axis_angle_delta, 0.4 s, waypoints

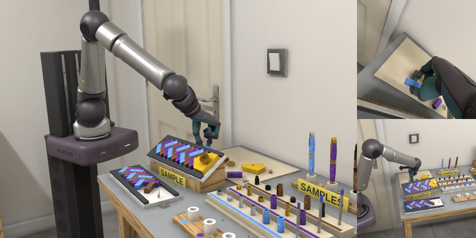R 525 106 933, 0 0 -100, 33 95 0, 3, tips 15 32 124, 17 57 125, 6 44 68, -10 40 60, -21 40 54. Base. Camera 1246 -856 1295, -64 74 -22, 76 65 -4

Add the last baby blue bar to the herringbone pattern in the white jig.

position: 0.6 -3.8 5.9; rotation: 0.00 0.00 -1.00 19.5; gripper: 0.0; thumb: 0.1 1.3 -0.4; index: 0.2 -1.2 -0.4; middle: 0.0 0.0 -0.4; ring: 0.0 0.1 -0.3; little: 0.0 0.1 -0.2
base: 0.0 0.0 0.0
